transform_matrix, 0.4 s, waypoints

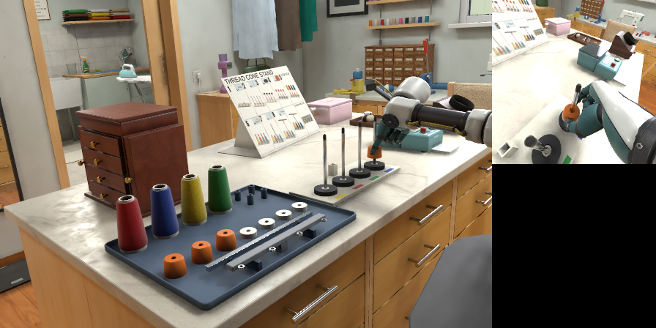R 475 -712 72, 46 6 -89, 13 -99 0, 19, tips 14 23 124, 15 71 125, 6 45 63, -10 42 56, -22 42 51. Base. Camera 65 473 416, 56 -77 -29, -82 -57 -7
matrix: 0.877 0.131 0.461 0.475 0.116 -0.991 0.061 -0.712 0.465 0.000 -0.885 0.072; gripper: 0.019; thumb: 0.014 0.023 0.124; index: 0.015 0.071 0.125; middle: 0.006 0.045 0.063; ring: -0.010 0.042 0.056; little: -0.022 0.042 0.051
base: 0.000 0.000 0.000

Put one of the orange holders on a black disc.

matrix: 0.877 0.130 0.463 0.474 0.117 -0.991 0.059 -0.712 0.466 0.003 -0.885 0.050; gripper: 0.004; thumb: 0.017 0.037 0.121; index: 0.017 0.057 0.122; middle: 0.006 0.044 0.063; ring: -0.011 0.042 0.056
